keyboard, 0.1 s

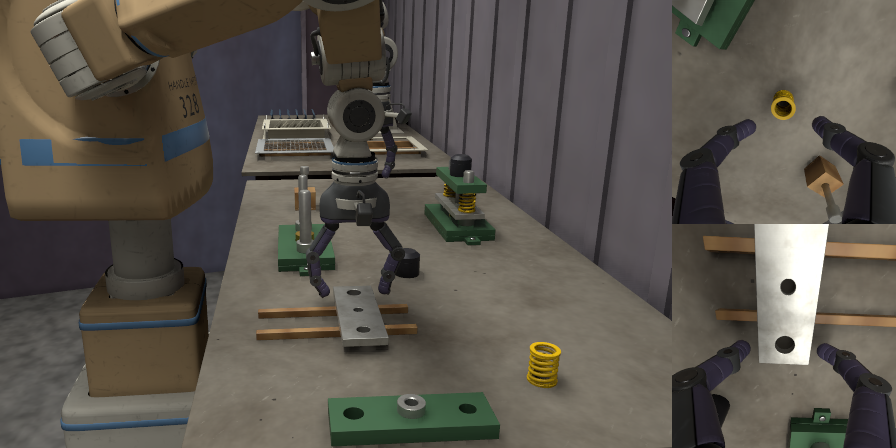R 25 331 781, 0 100 0, -100 0 -8, 66, tips 0 -42 146, 0 41 147. L 78 274 1225, 0 100 0, -70 0 -72, 56, tips 0 36 146, 0 -36 146. Base. Camera 360, 0 30 95, 100 0 0

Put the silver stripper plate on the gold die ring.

R> d1 s10
